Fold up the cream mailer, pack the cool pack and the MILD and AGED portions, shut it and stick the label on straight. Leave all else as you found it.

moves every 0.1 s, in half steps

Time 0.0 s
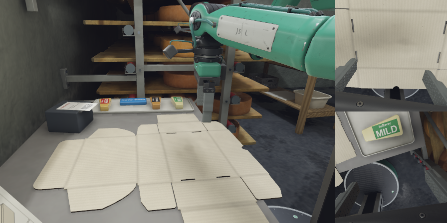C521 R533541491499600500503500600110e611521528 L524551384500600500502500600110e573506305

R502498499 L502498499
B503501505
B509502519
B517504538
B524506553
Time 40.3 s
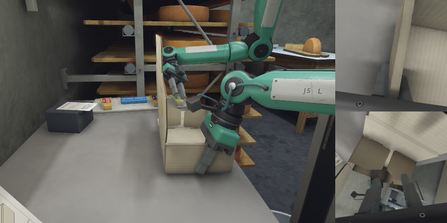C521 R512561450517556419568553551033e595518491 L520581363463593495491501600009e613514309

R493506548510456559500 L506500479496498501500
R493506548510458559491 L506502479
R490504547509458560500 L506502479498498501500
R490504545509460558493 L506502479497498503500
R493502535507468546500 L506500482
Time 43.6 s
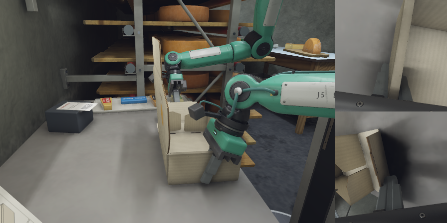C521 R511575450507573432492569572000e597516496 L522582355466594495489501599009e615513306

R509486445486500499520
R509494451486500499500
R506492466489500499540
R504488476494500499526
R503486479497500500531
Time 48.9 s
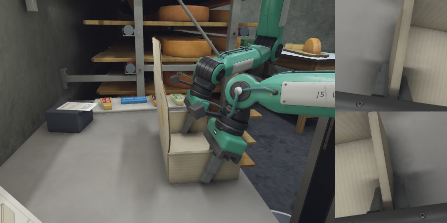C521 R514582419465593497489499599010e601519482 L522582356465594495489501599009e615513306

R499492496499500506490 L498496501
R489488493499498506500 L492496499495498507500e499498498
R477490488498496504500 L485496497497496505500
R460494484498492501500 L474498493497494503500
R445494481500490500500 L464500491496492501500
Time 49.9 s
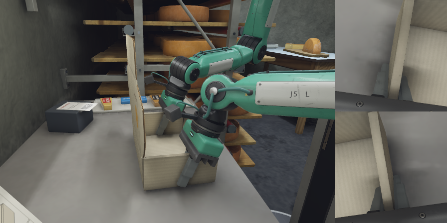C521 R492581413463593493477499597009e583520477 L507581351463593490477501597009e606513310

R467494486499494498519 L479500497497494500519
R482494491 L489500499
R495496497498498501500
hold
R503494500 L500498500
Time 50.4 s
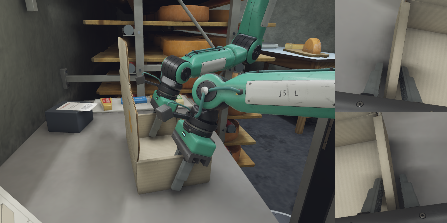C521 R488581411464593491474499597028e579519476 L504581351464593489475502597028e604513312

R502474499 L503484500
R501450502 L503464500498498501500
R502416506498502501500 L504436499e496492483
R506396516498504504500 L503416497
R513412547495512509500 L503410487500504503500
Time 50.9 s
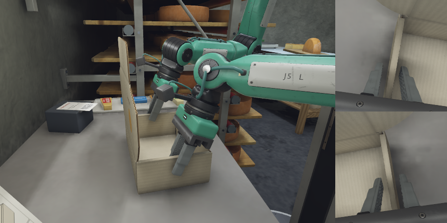C521 R488565413462592490475500597028e579519478 L504569350464592488474503596028e604512308

R523446580490520513500 L502416475501510507503
R525478612489526509500e564492577 L504430452502520514500
R527496629490530498500 L505442434499530521508
R523508637491532486500 L504450421499536524500
R522512635493532480500 L503452419499538524509
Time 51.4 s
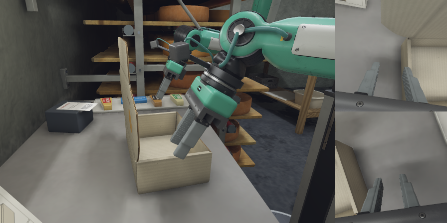C521 R494558441458591492498508600028e594517496 L505551337450586497494500600039e612504290

R520520637497532474500 L505454418501538526500e550426398
R520528637497532469500 L505456425502536524508
R519538635501532460500 L506462438501530520500
R518544625504530455500 L504472458500520513504
R514536598505524462500 L502486480499510506500
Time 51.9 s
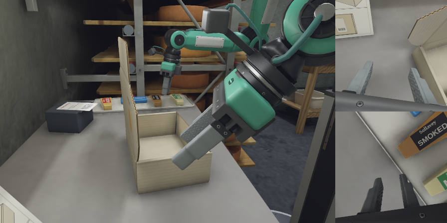C521 R499565473483599498526506596028e595512506 L505541320436576513521501598060e622487268

R509526568504516473500
R505512535501508486500
R505502512
hold
hold
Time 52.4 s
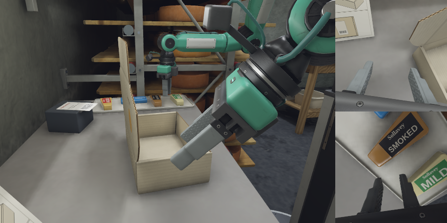C521 R501570485500600500537500593028e591512508 L505540319436575515524502597060e622486268

hold
hold
R498500501 L503500500
hold
R501500502
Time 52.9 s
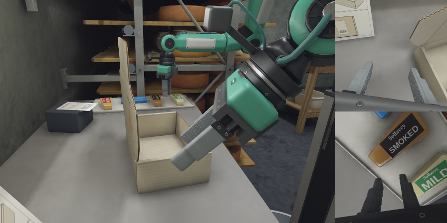C521 R501570485500600500537500593028e591512507 L505540318436575515524502597060e623486268

hold
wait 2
R508526504
R514552507
R512558505
R506546501
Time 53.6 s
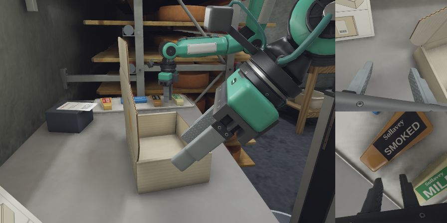C521 R502579486500600500537500593028e592512506 L505540318436575515524502597060e623486268

R504526489
R504508476
R505500459
R507498450
R508498454
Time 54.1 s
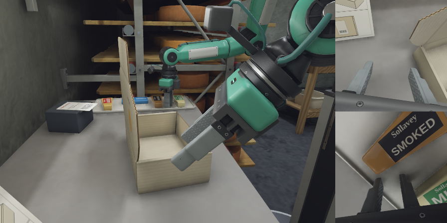C521 R503582479500600501537500593028e592514502 L505540318436575515524502597060e623486268

R506494469
R501476489
R494456502500498500500
R467448520500488500500
R436450533500478500509
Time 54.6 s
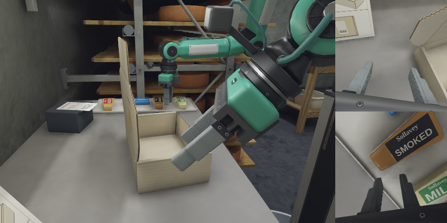C521 R502576475500600501535499594028e590514502 L505540318436575515524502597060e623486268

R402470542500468500500
R382488549500460500521
R375498550500458500500
R381496547500460500515
R406496540500468500500
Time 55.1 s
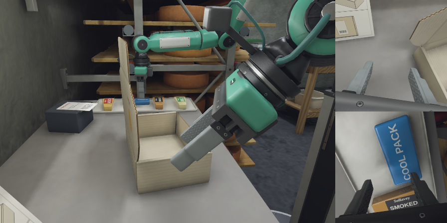C521 R474572487500600501503499600063e562506506 L505541318436575515524502597060e623486268

R436496527500478500506
R472496513501488502500
R493496504
hold
hold
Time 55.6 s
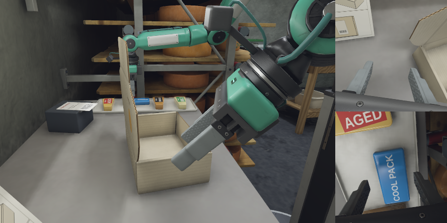C521 R462571492500600501489499599073e554503506 L505540318436575515524502597060e623486268

hold
R518510503500502500500
R532522507500506500500
R526540507
R513550503
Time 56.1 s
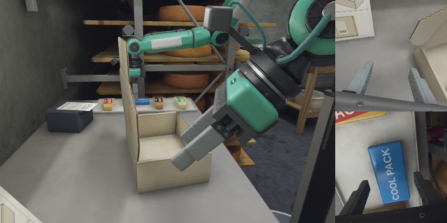C521 R467576493500600501492499600073e557504506 L505540318436575515524502597060e623486268

R503536497
hold
R500498500
R503498503500500500497
hold
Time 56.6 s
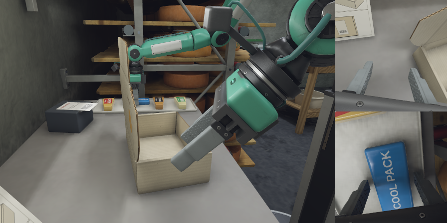C521 R467581493500600501492499600072e557505505 L505540318436575515524502597060e623486268

R503498500498500501497
R502498499500500500497
R503498500500500500497
R502498499500500500497
R503498500500500500497
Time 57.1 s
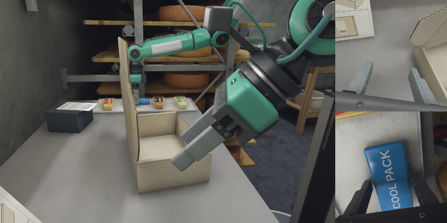C521 R467581493500600501492499600064e557505505 L505540318436575515524502597060e623486268

R501498502500500500497
R501498502500500500497
R503498500500500500497
R503498500500500500497
R503498500500500500497
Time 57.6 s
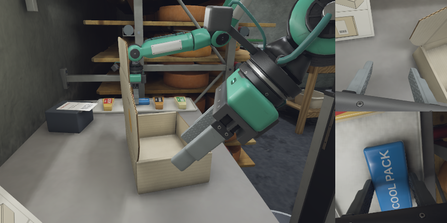C521 R467581493500600501492499600058e557505505 L505540318436575515524502597060e623486268

hold
R502498499500500500497
hold
hold
R501498502500500500497
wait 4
R503498500
R504496502
hold
hold
R502498499
R502494499
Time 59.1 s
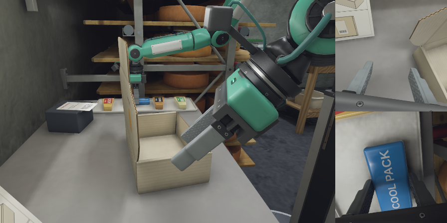C521 R467581493500600501492499600058e557505505 L505540318436575515524502597060e623486268

R502476499
R503450500
R503422495500500503500
R506406485499500506500
R511422454496498514500
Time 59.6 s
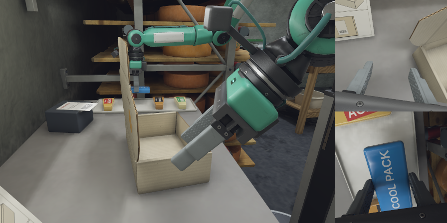C521 R467564490497600501492499600058e559504509 L505540319436575515524502597060e623486268

R518452422494496521500
R525478393492494522500
R528490380494494521500
R533494377497494515500
R535494377499494508500
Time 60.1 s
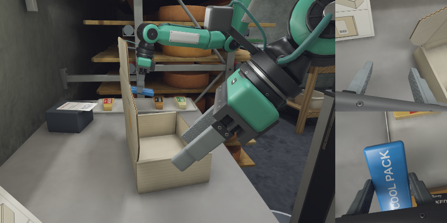C521 R474559461480598496487501599058e569510503 L505540318436575515524502597060e623486268

R534492378
R534492378498496501500
R535490380500494500500
R538490380500494500500
R536492381500494497500
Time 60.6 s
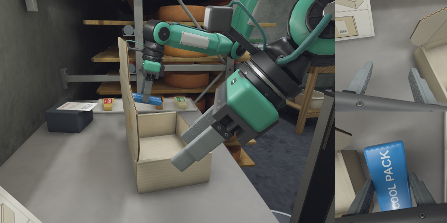C521 R482558429480598495482501598058e569515486 L505540318436575515524502597060e623486268

R535494382502494493500
R535494380504494489500
R534494378504494486500
R534494378504494483500
R533498384504494483500
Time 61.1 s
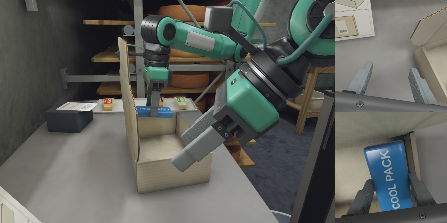C521 R490557396492600498477500597058e563516463 L505541318436575515524501597060e623486268

R530510399503496485500
R526530419503496487500
R516564453502498493500
R507590481500498497500
R503588497
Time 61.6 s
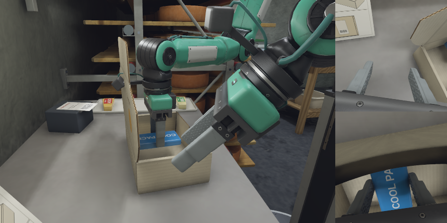C521 R494573380500600501474499597058e560513447 L505541318436575515524501597060e623486268

R501564502
R501540504
R503524503500500500509
R503510503
hold
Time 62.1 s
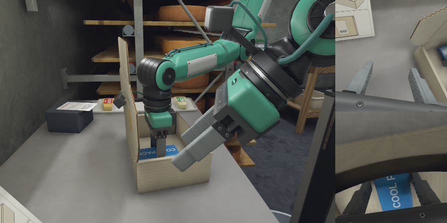C521 R495581380500600501474499597067e560513445 L505540318436575515524501597060e623486268

hold
hold
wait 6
R501476504
R501450504
R501416504498502501500e495502512
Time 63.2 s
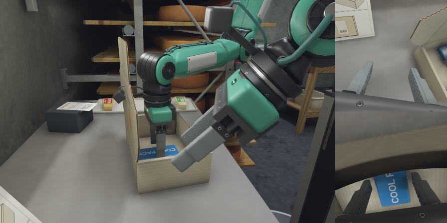C521 R494576381500600501474499597067e560513446 L505541318436575515524501597060e623486268

R503400513498506501500e497502518
R505414543497518505500
R506444576494534508500
R507472606493548511500
R509488623492554512500
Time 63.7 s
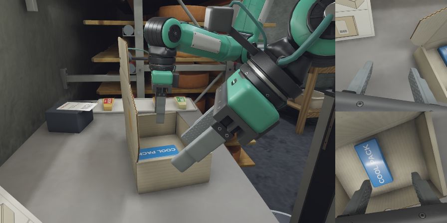C521 R495558394494600497496503600067e568517457 L505541318436575515524501597060e623486268

R511498632490558513500
R509498630489558515500
R512500630491558510500
R517502629491558508500
R525506627490558503500
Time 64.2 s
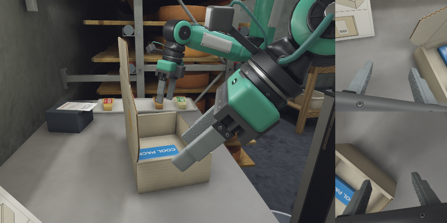C521 R499558429481598494547514587067e591521473 L506540318436575515524501597060e623486268

R531506628489558499500
R533508627490558498500
R531510625491556495500
R530520623492556491500e541494512
R528530625497558484500
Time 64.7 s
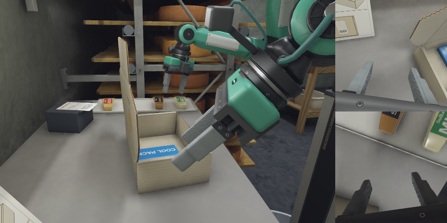C521 R508561462482598495584518550067e609519478 L506540318436575515524501597060e622486268

R527540620501556479500
R525546612502554475497
R519540591502544477500
R513526562503530485497
R507510530502516493497
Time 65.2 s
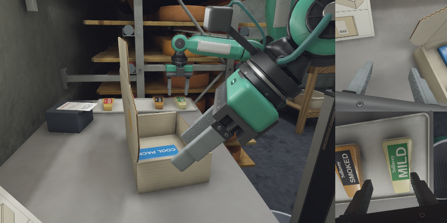C521 R513571488499600500599501510063e606520478 L505540318436575515524502597060e622486268

R503502510
hold
hold
hold
hold
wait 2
